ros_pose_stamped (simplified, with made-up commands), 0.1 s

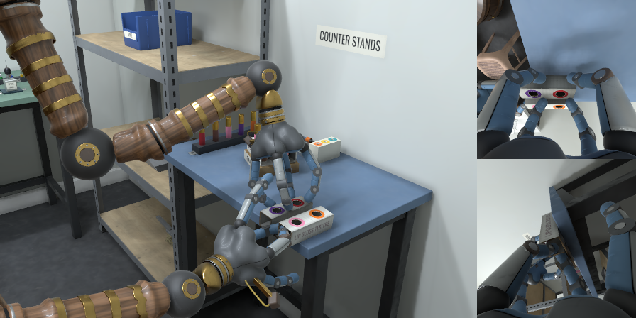R 661 126 822, 65 76 0, -71 61 -35, 0, tips 0 -8 177, 115 0 177, -1 9 178, -115 0 177. L 686 223 846, 23 -29 -93, 15 95 -26, 65, tips 0 42 179, 42 0 179, 0 -42 179, -42 0 179. Base. Camera 591 -728 1366, -2 91 -40, 100 3 0
right_pose: {position: {x: 0.6613, y: 0.1261, z: 0.8220}, orientation: {x: -0.404, y: 0.581, z: 0.176, w: 0.685}}
right_gripper: {position: 0.0000}
right_thumb: {thumb_x: 0.0000, thumb_y: -0.0080, thumb_z: 0.1766}
right_index: {index_x: 0.1151, index_y: 0.0000, index_z: 0.1768}
right_middle: {middle_x: -0.0008, middle_y: 0.0089, middle_z: 0.1775}
right_ring: {ring_x: -0.1151, ring_y: 0.0000, ring_z: 0.1772}
left_pose: {position: {x: 0.6863, y: 0.2234, z: 0.8461}, orientation: {x: 0.059, y: 0.981, z: -0.139, w: 0.124}}
left_gripper: {position: 0.0645}
left_thumb: {thumb_x: 0.0000, thumb_y: 0.0422, thumb_z: 0.1789}
left_index: {index_x: 0.0422, index_y: -0.0002, index_z: 0.1792}
left_middle: {middle_x: 0.0003, middle_y: -0.0419, middle_z: 0.1785}
left_ring: {ring_x: -0.0423, ring_y: 0.0000, ring_z: 0.1788}
base: {forward: 0.0000, left: 0.0000, turn_left: 0.000}

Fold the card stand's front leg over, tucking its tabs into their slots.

right_pose: {position: {x: 0.6607, y: 0.1288, z: 0.8222}, orientation: {x: -0.411, y: 0.577, z: 0.170, w: 0.685}}
right_thumb: {thumb_x: -0.0020, thumb_y: 0.0060, thumb_z: 0.1675}
right_index: {index_x: 0.1148, index_y: 0.0000, index_z: 0.1767}
right_middle: {middle_x: 0.0044, middle_y: -0.0251, middle_z: 0.1485}
right_ring: {ring_x: -0.1147, ring_y: 0.0000, ring_z: 0.1771}
left_pose: {position: {x: 0.6855, y: 0.2251, z: 0.8355}, orientation: {x: 0.057, y: 0.983, z: -0.128, w: 0.115}}
left_gripper: {position: 0.0613}
left_thumb: {thumb_x: 0.0000, thumb_y: 0.0426, thumb_z: 0.1792}
left_index: {index_x: 0.0426, index_y: -0.0002, index_z: 0.1793}
left_middle: {middle_x: 0.0028, middle_y: -0.0385, middle_z: 0.1788}
left_ring: {ring_x: -0.0424, ring_y: 0.0037, ring_z: 0.1798}
base: {forward: 0.0001, left: 0.0001, turn_left: 0.000}
